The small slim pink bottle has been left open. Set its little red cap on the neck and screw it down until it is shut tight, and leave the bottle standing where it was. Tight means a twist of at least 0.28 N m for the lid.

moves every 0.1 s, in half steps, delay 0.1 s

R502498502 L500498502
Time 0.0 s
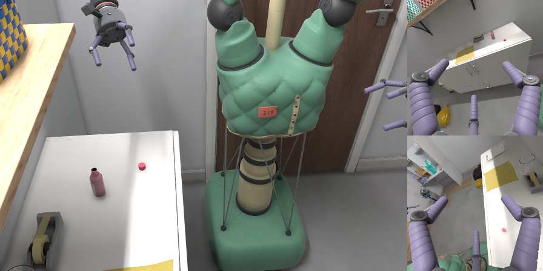C541 R451621462534542416407504465102e487534538 L603630429406527479477497597102e654554506

R502504502498494512500 L489498505496502497500
R502516502498484532500 L471498508489504492500
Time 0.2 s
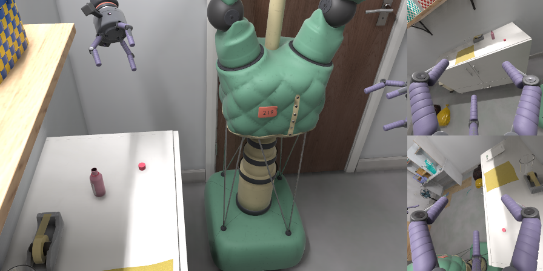C541 R451621462534542416407504465102e487534538 L603630429406527479477497597102e654554506

R502532500499472554500 L444498512482506487500
R502546500502462573460 L419498517478508483460
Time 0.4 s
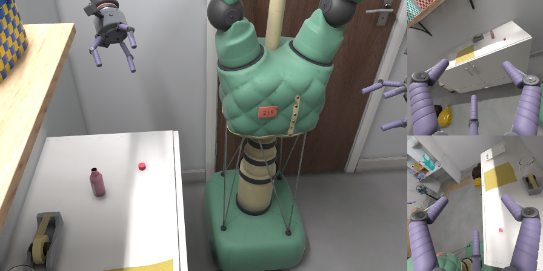C541 R451622462534544417408495460102e487534538 L601631429406529479478500598102e653554506

R504560499504452585460 L396498520474510480460
R504572501507444594460 L380498524471512476460
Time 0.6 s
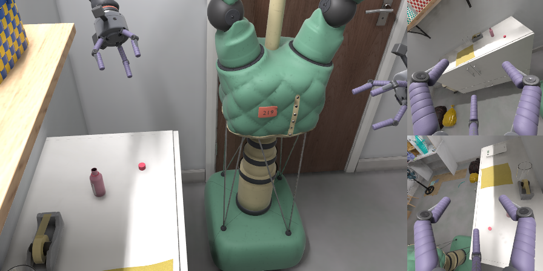C541 R451626461533551421416477451088e487534538 L594631430407532479481507598102e651552507

R504578501509432598462 L369498526469514476500
R504580501510422600500 L365498528467516473500
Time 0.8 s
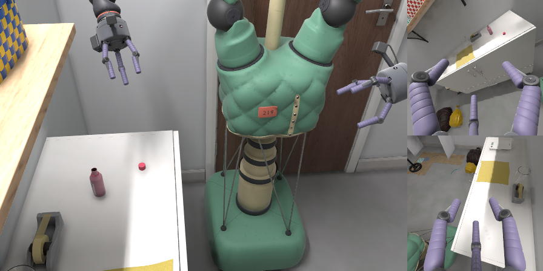C541 R451632461530561426433459438062e488535538 L584631431409536480485516597101e647550507

R504580501513410599500 L363500530465518473463
R504582499513402597500 L363500530464520471500
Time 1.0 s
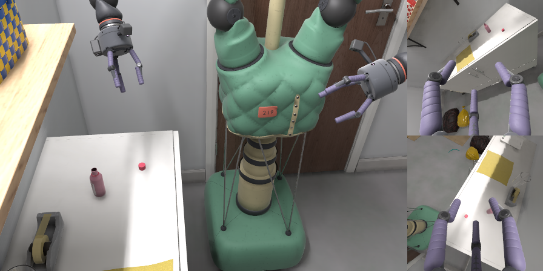C541 R452639461527571435461446425057e487535537 L573631433411541480490525596072e642547508

R506582499515392593500 L363500530462520470500
R504582501516384589500 L363498528462522470500
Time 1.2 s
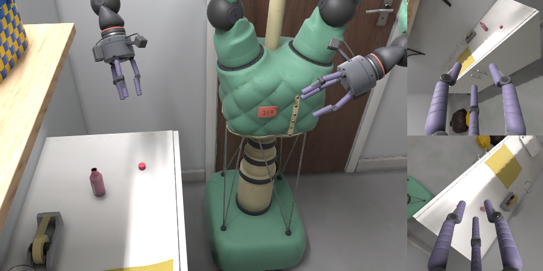C541 R452644461525578442488443419041e486536536 L565631435413545481496533594060e637545509

R504580501517378581500 L361498529461524472500
R504578501520372573500 L361498527461528472500
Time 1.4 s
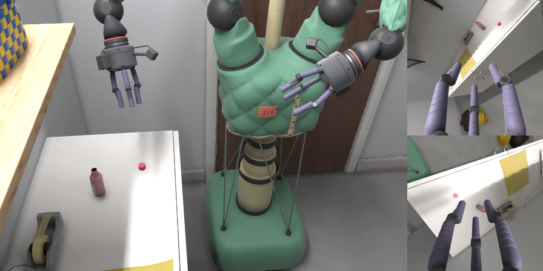C541 R452651461520586453528449419041e483538534 L554631437416550481505542590060e632544510

R506580499523370566500 L361500527461530472500
R506580499528368558500 L361502527463530473500
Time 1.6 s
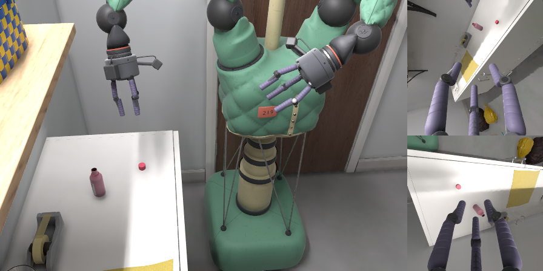C541 R452660461515593467571466438041e481539531 L540632439419556482518553583060e626543509

R506586499530368548500 L365512526463530475500
R504592499533370539500 L369530526463530477500
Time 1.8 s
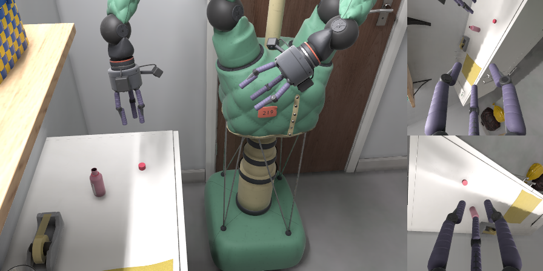C541 R453667460510597479593483466041e478542526 L529632441422560483529559576060e620543508

R504604499530374530500 L380554524464532481500
R505616497523380521500 L392578519464532483500
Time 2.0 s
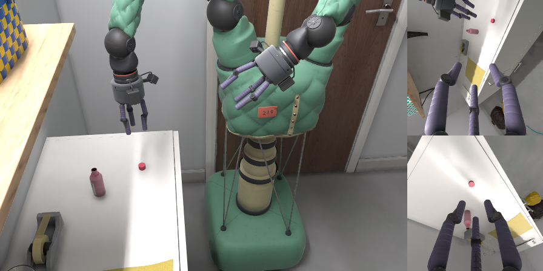C541 R453674460505599490600495501041e475545520 L518635443425564483539564567060e613543506

R506614497514388514500 L407598515465530487500
R506606499507396507500 L419612515465530491500
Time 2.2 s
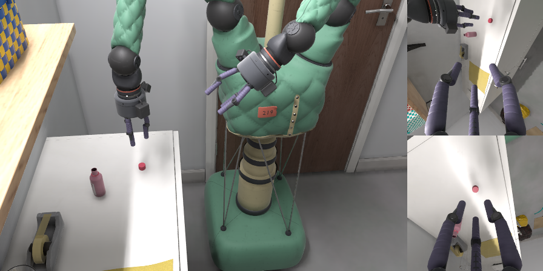C541 R453684460502600498594499533041e471551512 L510641444426566484548567557060e605546504

R508586499501406504500 L427616514467528493500
R506566501500416502500 L432616513469528494500
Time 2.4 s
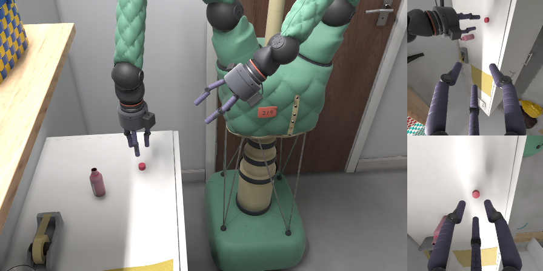C541 R454692459500600500581499558041e468556506 L503650445427566484554571546060e599551501

R504544501498438502500 L438608512471526494500
R502522500500462500500 L446598511472524496500
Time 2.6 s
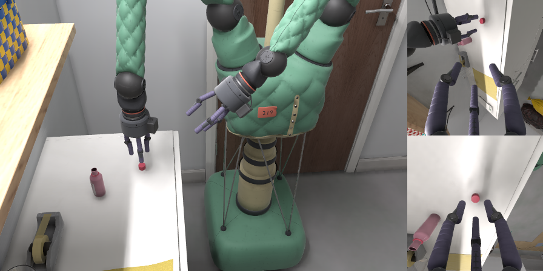C541 R454698459500600500566500575041e466560503 L497660446427566484558573536060e593558499

R502508502500484500500 L456578508474520496500
L467560508478518497500
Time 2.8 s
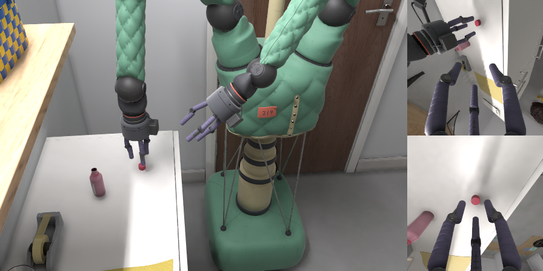C541 R454700459500600500558500582041e465562501 L493668446427566484562574526060e588566497

L479538505482514498500
L490522503
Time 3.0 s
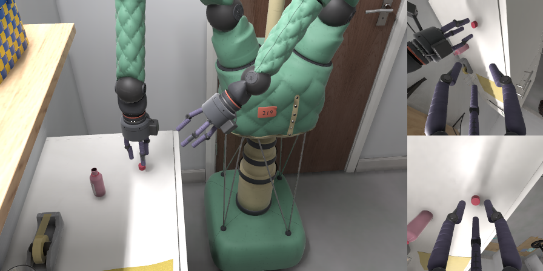C541 R454700459500600500557500582042e465562501 L490672447427566483564575519060e585571497

hold
L500500502
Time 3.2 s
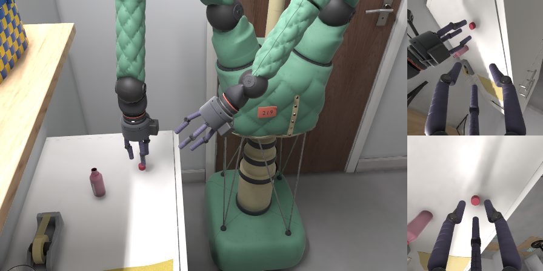C541 R454700459500600500557500582041e465562501 L489674447427566483564575515060e584574497

hold
hold
hold
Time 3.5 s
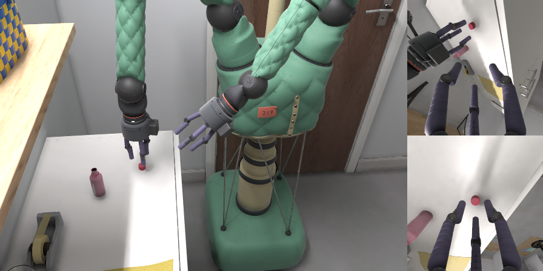C541 R454700459500600500557500582041e465562501 L489675447427566483564575514060e584574497

hold
R504494503 L504494503
R504492503
hold
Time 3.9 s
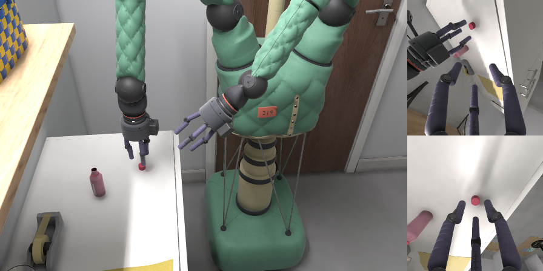C541 R454700459500600500557500582042e465562501 L489674447427566483564575514060e584574497

hold
hold
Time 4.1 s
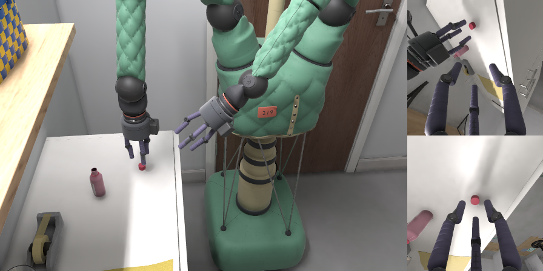C541 R455700459500600500557500582041e465562501 L489674447427566483564575514060e584574497

L501496504
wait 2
R502516502
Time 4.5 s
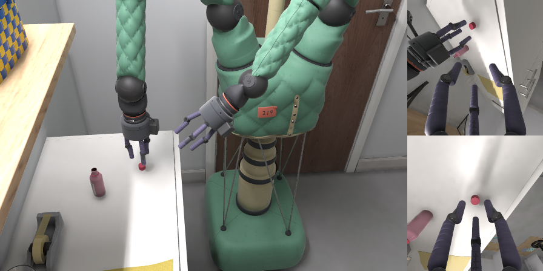C541 R455700459500600500557500582041e465562501 L489674447427566483564575514060e584574497

R502532502
R501544504
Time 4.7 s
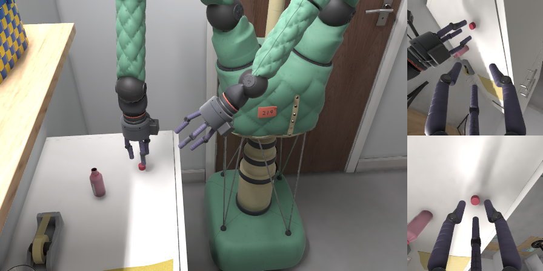C541 R454701459500600500557500582041e465562501 L489674447427566483564575514060e584574498

R501542504
R502536502
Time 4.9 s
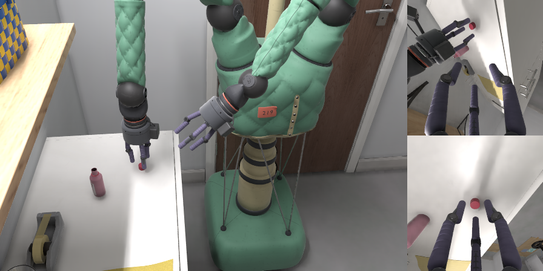C541 R454705459500600501557499582041e464565499 L489674447427566483564575514060e584574498

R502528502
R502518502
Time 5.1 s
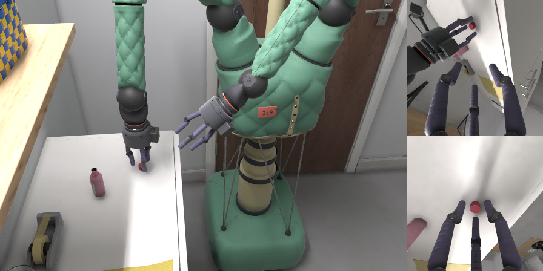C541 R454708459500600500557500582041e463568498 L489674447427566483564575514060e584574498

R502508502
hold
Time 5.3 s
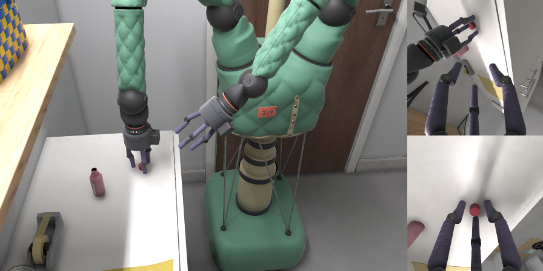C541 R454710459500600500557499582042e463569497 L489674447427566483564575514060e584574498

R502498502498500500460
R502496502498500500460
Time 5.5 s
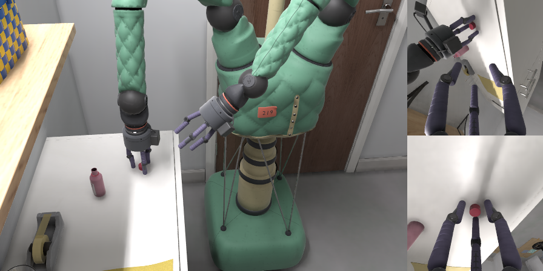C541 R454710459500600500557500582042e462570497 L489674447427566483564575514060e584574498

R502496502500500500460
R502496502500500500461
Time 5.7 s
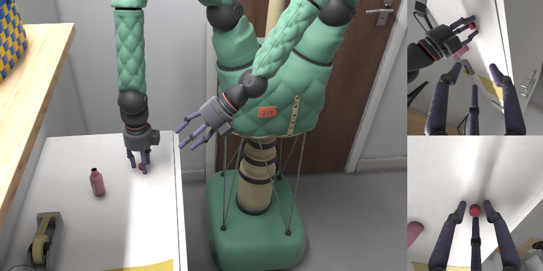C541 R455710459500600500557500582033e462570497 L489674447427566483564575514060e584574498

hold
hold
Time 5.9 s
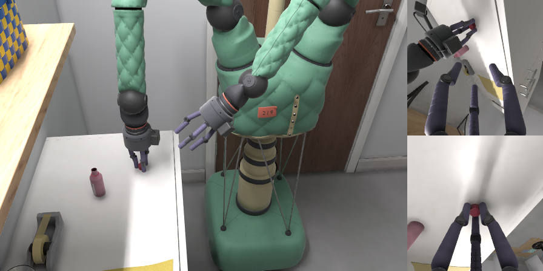C541 R455710459500600500557500582020e462570497 L489674447427566483564575514060e584574498

hold
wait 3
R500476500500492502500
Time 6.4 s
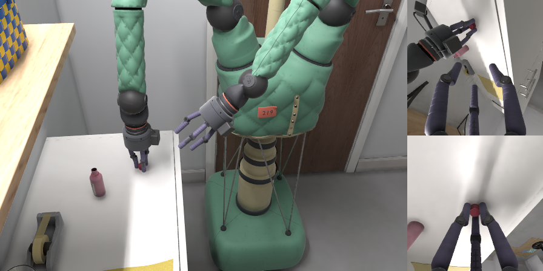C541 R455710459500600500557500582020e462570497 L489674447427566483564575514060e584574498

R496452497500484502500
R493422493500476502500
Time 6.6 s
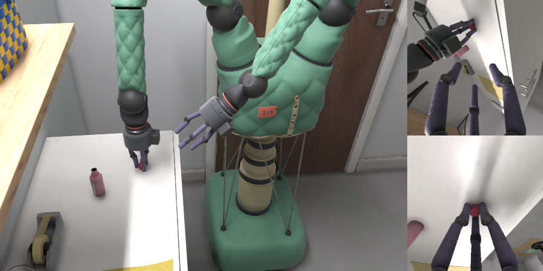C541 R454709459500600500555500583020e462569497 L489674447427566483564575514060e584574498

R491400491500470500500
R484380484500466500500
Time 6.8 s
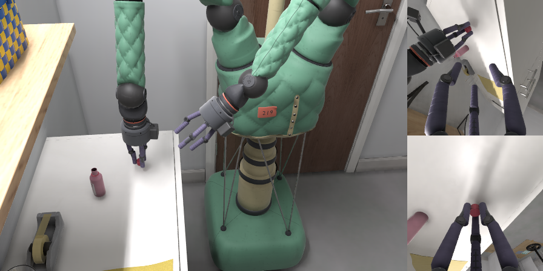C541 R454703459499600500550500587020e464566499 L489674447427566483564575514060e584574498

R475370476500462498500 L500498502
R455380459500458498500 L486504498
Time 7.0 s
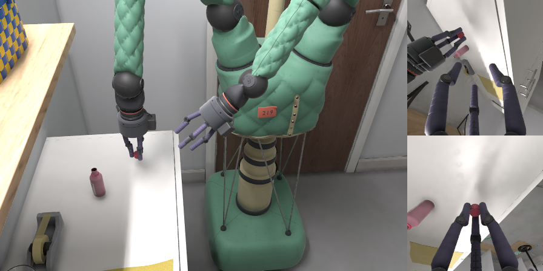C541 R452693457499600500541501591020e466560502 L489674447427566483564575514060e584574498

R435400441500456498500 L467514493
R416428422500456500500 L443524488
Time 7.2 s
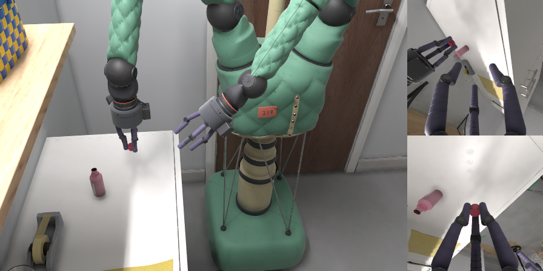C541 R449684454500600500530501595020e468554505 L488675447427566483564575514060e584574497

R407454413500458500500 L426532484
R411478415500460500500 L408540481
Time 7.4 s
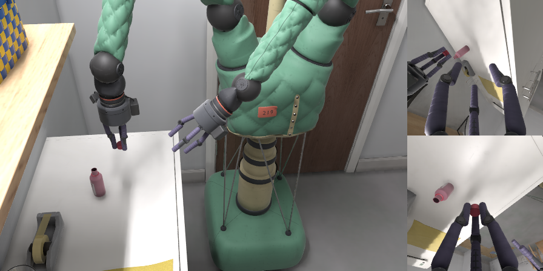C541 R442678448500600500519500598020e467554504 L483677446427566483564575514060e580577496

R421496427500464502500 L396544480
R439508443500468502500 L388548479
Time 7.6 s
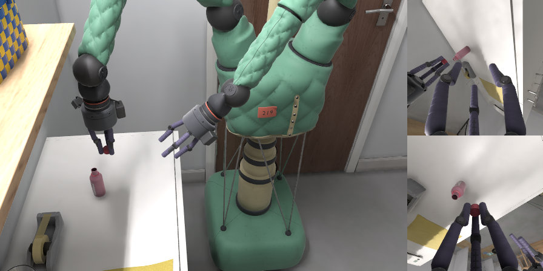C541 R434677440501600500508500600020e465557501 L476680444427566483565575515060e575580494

R455514459500472502500 L384550478
R473510476 L384550478
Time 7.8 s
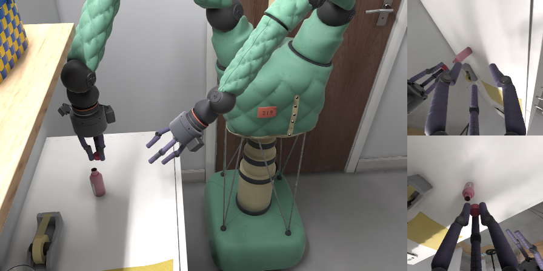C541 R430678437500600500501500600020e462561497 L469684442427566484565575514060e568586492

L388548479
L399542482
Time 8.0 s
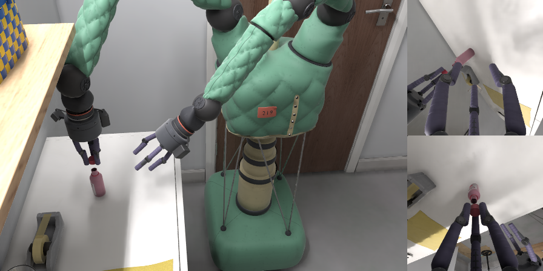C541 R427679434500600500494500600020e461564495 L457689440427566484565575515060e560592490

L413534484
L433526487
